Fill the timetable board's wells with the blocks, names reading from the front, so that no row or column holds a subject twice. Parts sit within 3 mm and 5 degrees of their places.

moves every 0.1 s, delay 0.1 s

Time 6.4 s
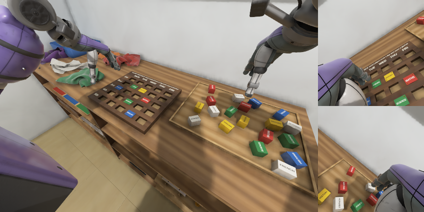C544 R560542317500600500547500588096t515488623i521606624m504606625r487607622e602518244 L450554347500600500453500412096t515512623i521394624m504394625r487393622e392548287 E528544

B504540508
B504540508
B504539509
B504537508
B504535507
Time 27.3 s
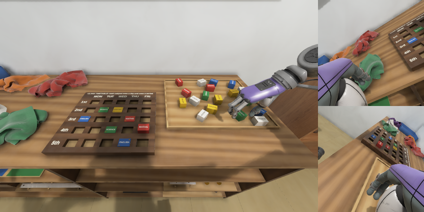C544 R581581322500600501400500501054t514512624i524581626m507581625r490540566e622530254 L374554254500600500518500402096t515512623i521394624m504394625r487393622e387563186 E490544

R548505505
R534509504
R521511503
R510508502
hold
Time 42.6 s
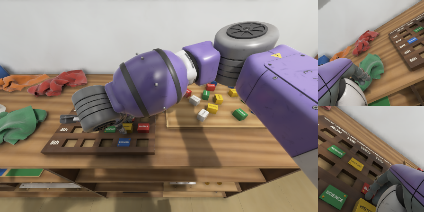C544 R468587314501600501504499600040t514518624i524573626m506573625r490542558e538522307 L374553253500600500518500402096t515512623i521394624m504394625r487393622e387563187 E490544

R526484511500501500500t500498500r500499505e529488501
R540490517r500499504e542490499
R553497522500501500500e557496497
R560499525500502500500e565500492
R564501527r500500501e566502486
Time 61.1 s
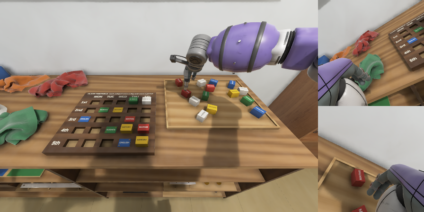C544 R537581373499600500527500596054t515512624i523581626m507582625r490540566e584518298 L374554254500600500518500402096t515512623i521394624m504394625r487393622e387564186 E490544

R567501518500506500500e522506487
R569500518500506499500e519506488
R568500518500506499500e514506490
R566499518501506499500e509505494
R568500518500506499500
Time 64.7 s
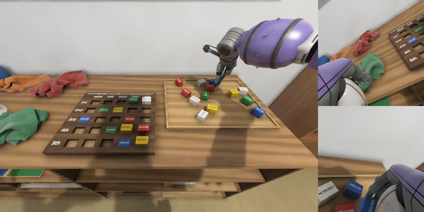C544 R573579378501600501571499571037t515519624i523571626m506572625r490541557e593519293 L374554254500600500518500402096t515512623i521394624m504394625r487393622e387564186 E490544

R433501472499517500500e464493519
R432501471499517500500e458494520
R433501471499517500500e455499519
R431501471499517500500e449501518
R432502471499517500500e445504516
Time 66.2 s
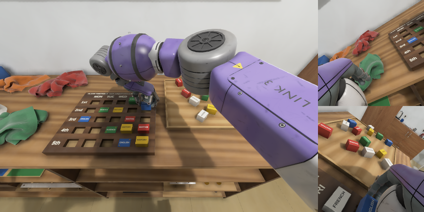C544 R485587340503600500600497500037t515519624i523571625m506572625r490542556e521525304 L374554254500600500518500402096t515512623i521394624m504394625r487393622e387564186 E490544

hold
Rt500515497m500493498r500501500
hold
R499502501499500500500
R498504502
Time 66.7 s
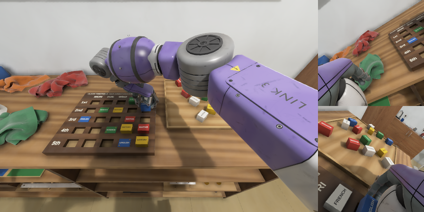C544 R485587340502600500600498500037t514519624i523571625m506572625r490543556e521526303 L374554254500600500518500402096t515512623i521394624m504394625r487393622e387564186 E490544

R498506501499499499500e495510499
R499506501
R500506500
R500505500
R500506500
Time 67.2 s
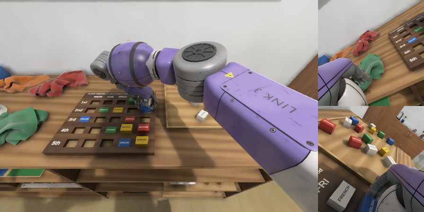C544 R484590340503600498600497501037t514519624i523571625m506572625r490543556e519529303 L374554254500600500518500402096t515512623i521394624m504394625r487393622e387564186 E490544

R500507500
hold
hold
hold
R500501501t501508499i500495499m500496499
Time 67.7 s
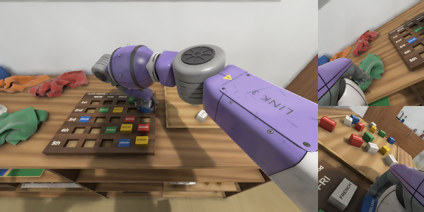C544 R484592340503600498600497501037t514519624i523571625m506572625r490543556e519531303 L374554254500600500518500402096t515512623i521394624m504394625r487393622e387564186 E490544

Rt500501500i500499500m500499500
Rt500499500i500501500m500501500
R500500500t500499500i500502500m500502500
R500498500t500498500i500502500m500502500
R500495500t500497500i500503500m500503500
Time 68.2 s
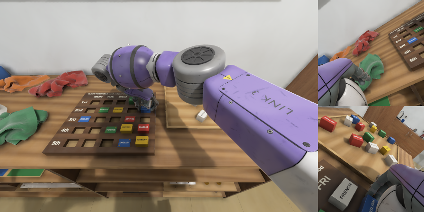C544 R484592340503600498600497501041t514517624i523573626m506574626r490543556e519531303 L374554254500600500518500402096t515512623i521394624m504394625r487393622e387564186 E490544

R500489500t500495500i500506500m500505500r500499503
R501484500t501498500i500505500r500498506
R504481503500499500500r500497507e505485501
R510481506500496500500r500498506e512482503
R521485513500492501500r500499504e522481507
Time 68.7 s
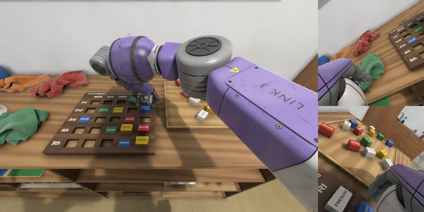C544 R486585341503600499600497502050t515514624i523579626m506579626r490540562e520527303 L374554254500600500518500402096t515512623i521394624m504394625r487393622e387564186 E490544

R532491519499489501500r500500503e532479507
R542496525500485501500e541481508
R547499529500483501500e546486506
R550500530500482501500e549492505
R552499531500481501500e549492502
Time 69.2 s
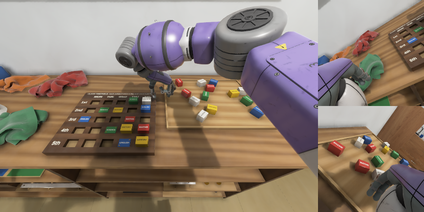C544 R504582353502600499597499526050t515514624i523579626m506579626r490540566e538518307 L374554254500600500518500402096t515512623i521394624m504394625r487393622e387564186 E490544

R552500531501481501500e549492498
R551501531501482501500e547498496
R545501527500484501500e542504495
R539504523500486500500e533505495
R526508516501490500500
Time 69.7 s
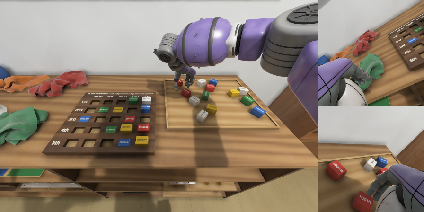C544 R530582368500600499584500555050t515514624i523579626m506579626r490540566e562516306 L374554254500600500518500402096t515512623i521394624m504394625r487393622e387564186 E490544

R515511509501494500500
R507508505
hold
R500500500
hold
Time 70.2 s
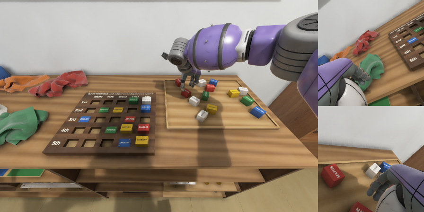C544 R536586372500600500579500561050t515514624i523579626m506579626r490540566e568518305 L374554254500600500518500402096t515512623i521394624m504394625r487393622e387564186 E490544

R500501500t500503500i500497500m500496500
R500509500t500505500i500495500m500494500
R500518500t500505500i500495500
R500521500t500504500i500495500m500494500
R500516500t500504500i500494500m500494500
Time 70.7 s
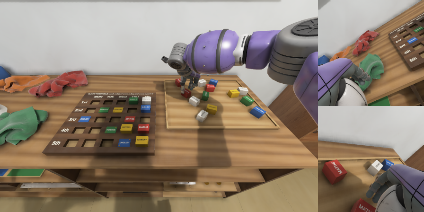C544 R536590372500600500579500561040t515519624i523574626m506573626r490540566e568520305 L374554254500600500518500402096t515512623i521394624m504394625r487393622e387564186 E490544

R500509499t500504500i500494500m500494500
Rt500504500i500494500m500494500
Rt500504500i500494500m500494500
Rt500504500i500494500m500494500
Rt499500500i500496500m500499499
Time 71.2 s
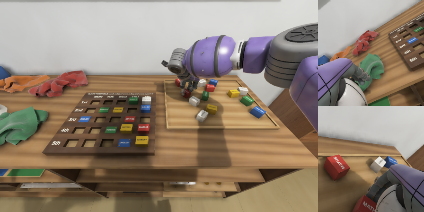C544 R536593372500600500579500561028t515523625i523566626m506565626r490540566e567522306 L374554254500600500518500402096t515512623i521394624m504394625r487393622e387564186 E490544

Rt500506499i500498499m500497498
Rt501513497i499496498m500495497r500500497
Rt502517496i499494498m500493498
R500498500r500500497
R500488500i499493498m499492497r500500497
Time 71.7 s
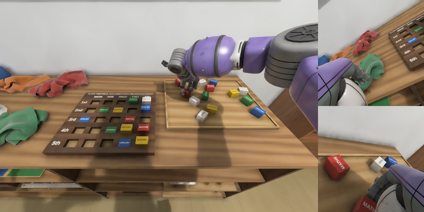C544 R536593372500600500579500561025t515524624i523565625m507564626r490540563e567522305 L374554254500600500518500402096t515512623i521394624m504394625r487393622e387564186 E490544

R499477500i499492498
R493470499500498500500r500500497e499483497
R486471498499496500500e495482498
R471478495499492500500r500501497e489487500
R457486493500489500500e480492503
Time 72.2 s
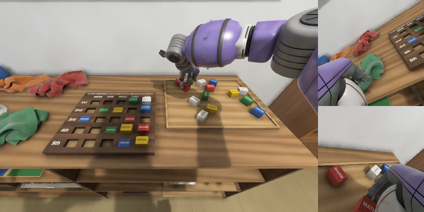C544 R532581371500600500577500564025t515524624i523565626m506564625r490540559e567516305 L374554254500600500518500402096t515512623i521394624m504394625r487393622e387564186 E490544

R443494491500485500500e473496504
R434498489500483500500r500501498e465499505
R430500488500482501500e462500504
R430500488500481501500e459502503
R431500488500481501500r500502499e460503500
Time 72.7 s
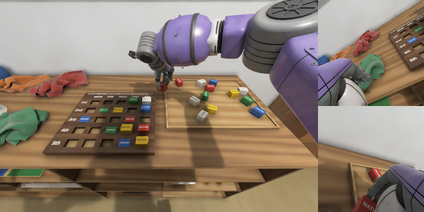C544 R500579366500600500556500583025t515524624i523565626m506564625r490542556e552515307 L374555254500600500518500402096t515512623i521394624m504394625r487393622e388564186 E490544

R430501488500481500500e455506498
R429500488500481500500e454507495
R429499488500481501500e452508493
R430499488501481501500e454518491 Le501501500
R430501488501481501500e454530488
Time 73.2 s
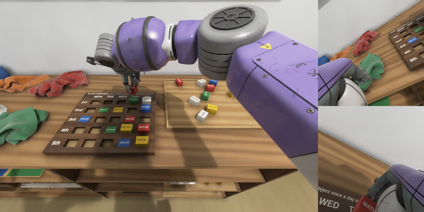C544 R464579360500600499525501597025t515524624i523565626m506564625r490544555e529517305 L374554254500600500518500402096t515512623i521394624m504394625r487393622e387564186 E490544

R438506490501484501500e455534485
R450512492500487500500e459527480
R465519494500490500500
R479521497501494501500
R492515500
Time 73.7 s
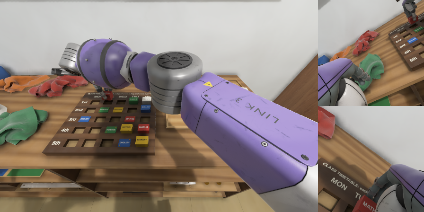C544 R438584355500600499500501600025t515524624i523565626m506564625r490544555e506531296 L374554254500600500518500402096t515512623i521394624m504394625r487393622e388564187 E490544

hold
Rt500515497m500493498
R500500500
hold
R500502500500498499500
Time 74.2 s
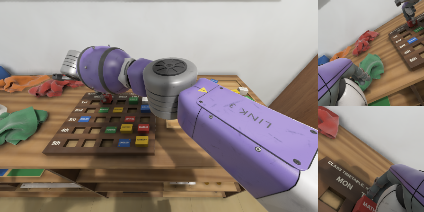C544 R436587355499600500499500600025t515524625i523565626m506564626r490544555e504533295 L374554254500600500518500402096t515512623i521394624m504394625r487393622e387564187 E490544

R500505499500497499500
R500506499
R500506499
R500506500
R500506500
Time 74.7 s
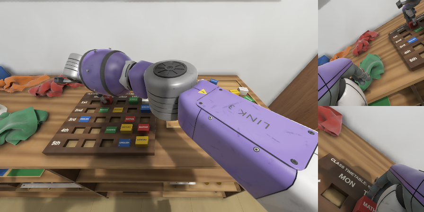C544 R436589354500600499497501600025t515524625i523565626m506564626r490544555e505534295 L374554254500600500518500402096t515512623i521394624m504394625r487393622e387564187 E490544

R500506500
R500506500
hold
hold
hold
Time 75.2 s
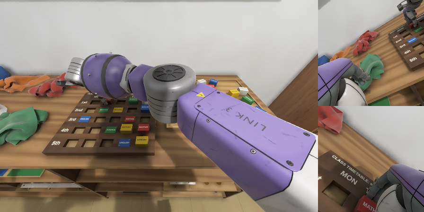C544 R436592354500600500497500600025t515524625i523565626m506564626r490544555e504536295 L374554254500600500518500402096t515512623i521394624m504394625r487393622e387564187 E490544

R500501500t501508499i500496499m500496499
Rt500499500i500499500m500499500
Ri500501500m500501500
R500500500t500499500i500502500m500502500
R500498500t500499500i500503500m500503500
R500495500t500498500i500503500m500503500
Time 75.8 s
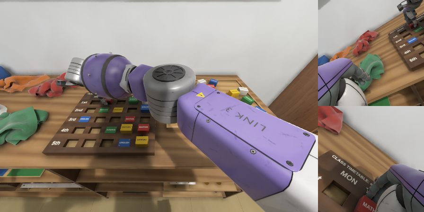C544 R436592354500600499497501600029t515522625i524566626m506566626r490544555e504536295 L374554254500600500518500402096t515512623i521394624m504394625r487393622e387564187 E490544

R500489500t500493500i500509500m500510500r500498504
R501483500t500495500m500508500r500499505
R506480501t500498499m500506499r500499505
R513480504500501500500r500499505
R527486508500503500500r500499505
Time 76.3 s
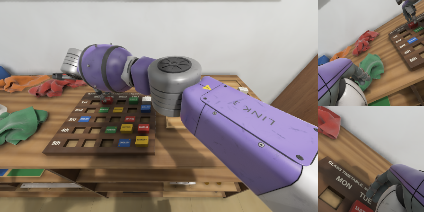C544 R438585355500600500497500600043t515517624i524576626m506575626r490542561e506533296 L374554254500600500518500402096t515512623i521394624m504394625r487393622e388564187 E490544

R539492512500505500500r500499504e538491519
R552497516500507500500r500499503
R561498518500508500500
R565500519499509500500
R565500518499509500500e551498510
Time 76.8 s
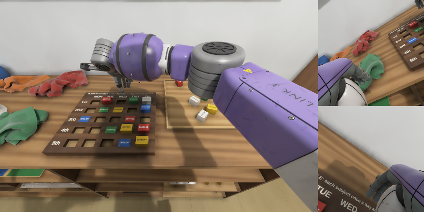C544 R462581362500600501508499600043t515518624i524576626m506576625r490540566e527529306 L374554254500600500518500402096t515512623i521394624m504394625r487393622e387564187 E490544

R565500519499508500500e550496506
R565500519500508500500e547496503
R565501519500508499500e546499499
R564500518500508499500e542499497
R563500519499509500500e538498495
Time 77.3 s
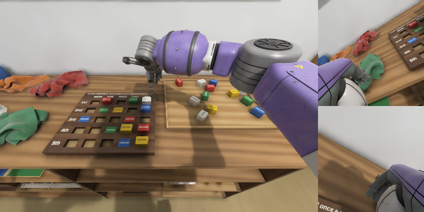C544 R495582371500600500522500597043t515518624i524576626m506576625r490540566e553528308 L374554254500600500518500402096t515512623i521394624m504394625r487393622e387564187 E490544

R563499519499509500500
R565500519500509500500
R564500518500508500500
R565500519500508500500e528499491
R563500518500508500500
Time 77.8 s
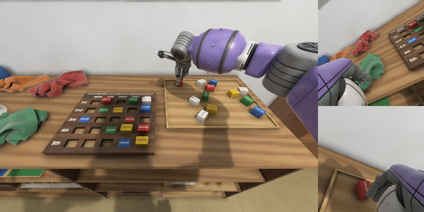C544 R529582381499600500537501593043t515518624i524576626m506576625r490540566e572529305 L374554254500600500518500402096t515512623i521394624m504394625r487393622e387564187 E490544

R563500518500508499500
R564501519500509499500
R565500519501509500500
R563500518501508500500e508501497
R556502516500507500500e502500498
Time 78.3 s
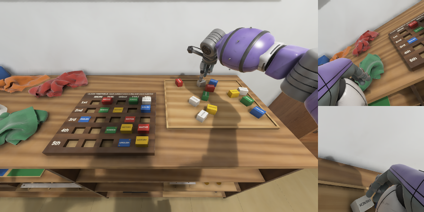C544 R562582391500600500551500586043t515518624i524576626m506576625r490540566e581530301 L374554254500600500518500402096t515512623i521394624m504394625r487393622e387564187 E490544

R547504514500506500500
R532508510500504499500
R520510506501503499500
R508507503
R503503501
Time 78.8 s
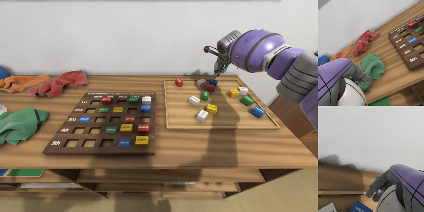C544 R580585396500600500557501582043t515518624i524576626m506576625r490540566e580531301 L374554254500600500518500402096t515512623i521394624m504394625r487393622e387564187 E490544

hold
hold
R499510501t500502501i500496500m500497500
R499519501t500504501i500494500m500495500
R499521501i500494499
R500516501t500505500i500494500m500495500
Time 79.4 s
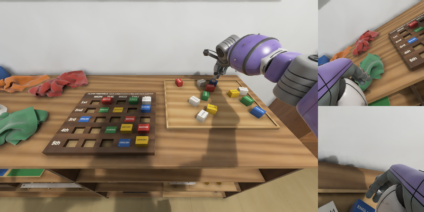C544 R581589396500600500558500582038t515519625i524572626m506573625r490540566e579534302 L374554254500600500518500402096t515512623i521394624m504394625r487393622e387564187 E490544

R500508500t500506500i500495500m500495500
Ri500496500m500495500
R500500500t500505500i500497500m500495500
Rt500504499m500499500
Rt501510498i499495499m500497499r500500498
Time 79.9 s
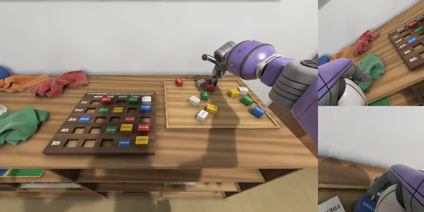C544 R580593397500600500558500582027t515524625i524567626m506567626r490540566e578536302 L374554254500600500518500402096t515512623i521394624m504394625r487393622e387564187 E490544

Rt501515496i499493498m500495498r500500497
R500498500t502516495i499492497m500494497
R500489500t502516495i499491497m499492497r500500497
R499477500t502516496r500500497
R495471498500499500500i499491498
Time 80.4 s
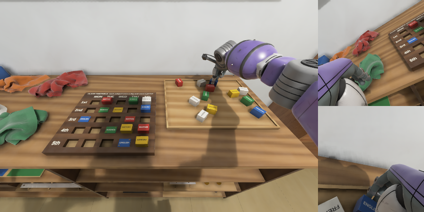C544 R580592396500600500558500582025t515526624i524566625m507567625r490540563e579535302 L374554254500600500518500402096t515512623i521394624m504394625r487393622e387564187 E490544

R487471496500498500500r500500497
R474478492500496500500e507485497
R462487487500495500500
R449494482499493500500m500493498r500501498
R442498481499493500500
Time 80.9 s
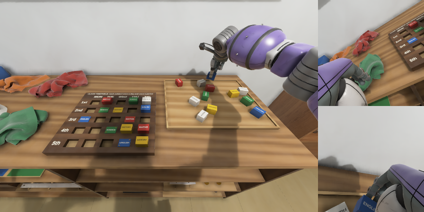C544 R570580393500600501553499585025t515526624i524566626m506566625r490540559e582529300 L374554254500600500518500402096t515512623i521394624m504394625r487393622e387564187 E490544

R438500480499492501500e493496503
R436501479500492501500t501516496r500501498
R436500479500492500500
R438500480499492500500
R437500480499491500500e477497508
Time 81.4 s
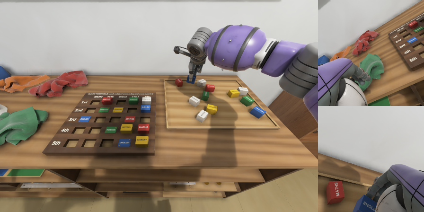C544 R539579383500600501542499591025t515526624i524566626m506567625r490542556e578528302 L374554254500600500518500402096t515512623i521394624m504394625r487393622e387564187 E490544

R438500479499491501500e472496510
R437500479500492500500e469497509
R438500479500492500500e467500508
R436500479500491500500e464501507
R437500479499492501500e460501506
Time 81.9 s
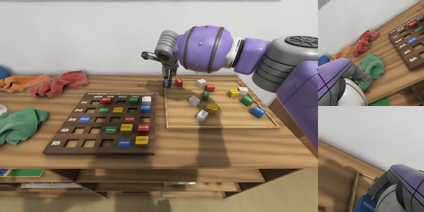C544 R506579372500600500527500596025t514526624i524566626m506567625r490542556e564527307 L374554254500600500518500402096t515512623i521394624m504394625r487393622e387564187 E490544

R437500480499492501500e456498504
R437500479500492500500
R436500479500491500500
R440501480500492501500
R444505482500492501500
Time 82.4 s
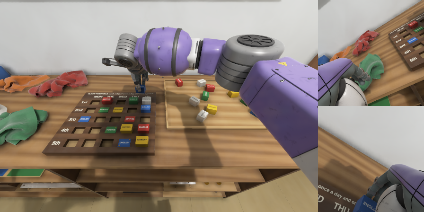C544 R474579361500600499513501599025t514526624i524566626m506567625r490542556e541527308 L374554254500600500518500402096t515512623i521394624m504394625r487393622e387564187 E490544

R454511485501494500500e463506492
R468518489501496500500e473508493
R480521493500497500500e482513495
R492515497e492512498
hold
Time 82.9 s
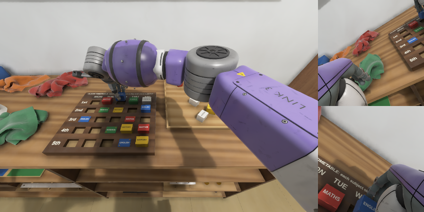C544 R453586354500600499503501600025t514526624i524566626m506567625r490542556e524531305 L374554254500600500518500402096t515512623i521394624m504394625r487393622e387564187 E490544

hold
hold
hold
hold
R500502500501501500500
R499505499502501500500
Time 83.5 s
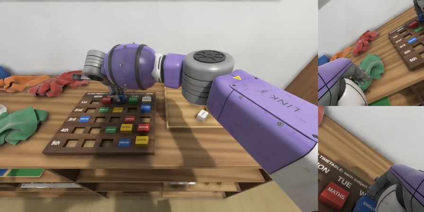C544 R452587354500600499503501600025t514526624i524566626m506567625r490542556e524533304 L374554254500600500518500402096t515512623i521394624m504394625r487393622e387564187 E490544

R499506499t503516496m500492497r500501500
R499506500
R500506500500501500500e499508499
R500506499e499509499
R500507499e500509499
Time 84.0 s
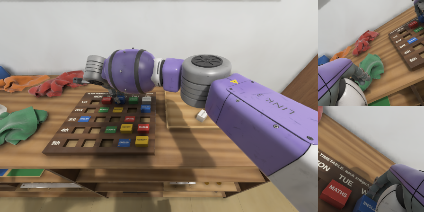C544 R452590354500600501504499600025t515526624i524566626m507566625r490543556e523535304 L374554254500600500518500402096t515512623i521394624m504394625r487393622e387564187 E490544

R500507500e501508499
hold
hold
Rt502515497
Rt501507499i499496499m500497499
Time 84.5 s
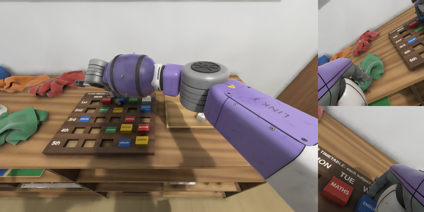C544 R452592354500600501504499600025t515526624i524566626m507566625r490543556e523538304 L374554254500600500518500402096t515512623i521394624m504394625r487393622e387564187 E490544

R500501500t500500499i500501500m500501500
Rt500499500
R500500500t500499500i500502500m500502500
R500498500t500498500i500502500m500502500
R500495500t500497500i500503500m500503500
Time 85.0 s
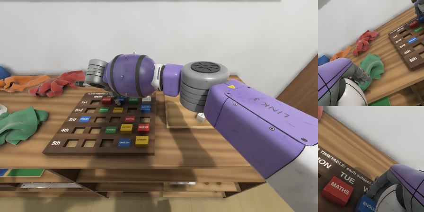C544 R452592354500600501504499600029t515524625i524568626m507568625r490543556e523538304 L374554254500600500518500402096t515512623i521394624m504394625r487393622e387564187 E490544

R500489500t500492500i500509500m500508500r500498504
R501483500t500489500i500513500m500512500r500497506
R505480501t500492500i500510500r500497507
R513481502500501500500r500499506
R527485503500502500500r500500504
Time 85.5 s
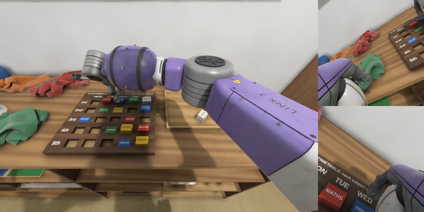C544 R454585354500600501504499600052t515513625i524581626m507581625r490540562e524535305 L374554254500600500518500402096t515512623i521394624m504394625r487393622e388564187 E490544

R540491505500503500500e538493509
R553497506499504500500r500500501e549495508
R563499507499505500500m499500500r500500501e555498506
R568500508499506500500e560500501
R568500508499506499500e556500497
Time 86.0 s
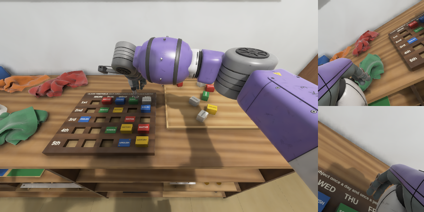C544 R479581357500600501511499599054t515512625i524581626m506581625r490540566e545532308 L374554254500600500518500402096t515512623i521394624m504394625r487393622e387564187 E490544

R565500507499505499500e555499492
R566501507499505500500e553499489
R566500508500506500500e552499485
R565500508500506500500e547499483
R565500508499505500500e545500480
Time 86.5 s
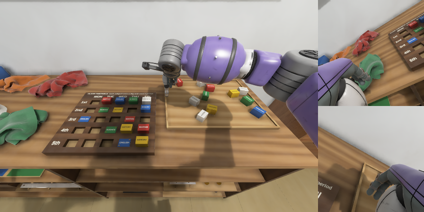C544 R513581361500600501521499598054t515512625i524581626m506581625r490540566e574532304 L374554254500600500518500402096t515512623i521394624m504394625r487393622e387564187 E490544

R565500507499505500500e543500477
R566500507500505500500e539499476
R564501507500506499500e533499477
R557503507499505499500e527500479
R548504506499504500500
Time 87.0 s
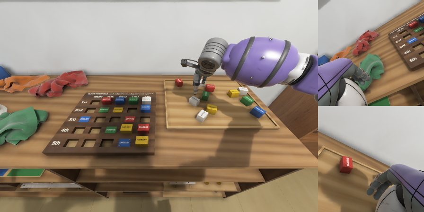C544 R547582365500600500530500595054t515512625i524581626m506581625r490540566e595532292 L374554254500600500518500402096t515512623i521394624m504394625r487393622e387564187 E490544

R534508504500503500500
R521510502
R509508501
R503503500
hold
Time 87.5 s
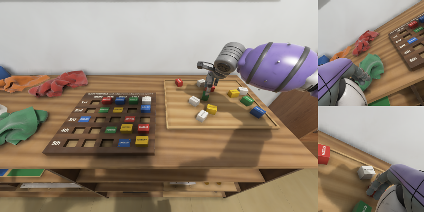C544 R560585366500600500533500594054t515512625i524581626m506581625r490540566e602533286 L374554254500600500518500402096t515512623i521394624m504394625r487393622e387564187 E490544

R500500500
R500502500t500503500i500497500m500497500
R500510500t500505500i500495500m500495500
R500518500m500495500
R500519500500501500500t500505500i500494500m500495500
R500515500t500504500i500494500m500495500
